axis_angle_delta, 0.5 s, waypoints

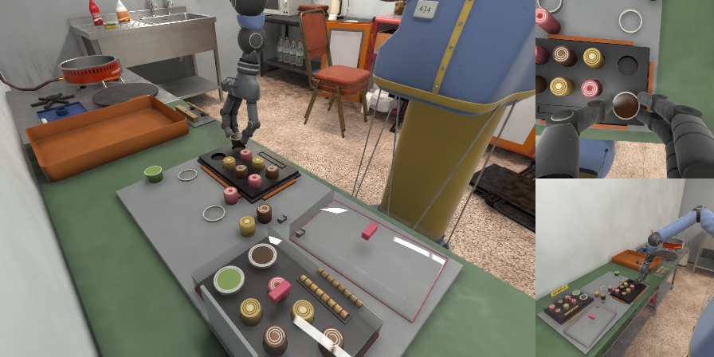R 667 -264 83, 27 3 -96, 10 -99 0, 37, tips 0 -30 177, 15 29 178, -15 29 178. Camera 1048 424 490, -46 -66 -60, -81 59 -2

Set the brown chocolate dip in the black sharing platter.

position: 0.1 0.1 -1.4; gripper: 2.2; thumb: 0.0 0.7 -0.2; index: 0.0 -0.6 -0.2; middle: 0.0 -0.5 -0.1
